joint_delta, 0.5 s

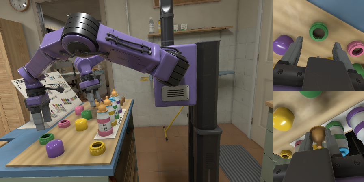R joints 114 15 67 92 103 87 -116, 436 21 109, -21 10 -97, -41 -91 -1, 32. L joints 120 27 44 77 -31 -83 72, 596 214 94, -1 0 -100, 28 -96 0, 72. Torso joints 730. Base. Camera 137 784 344, 10 -97 -23, -99 -8 -8

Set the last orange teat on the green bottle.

R580586547670522507628468 L463493491486475546477500 B500500500
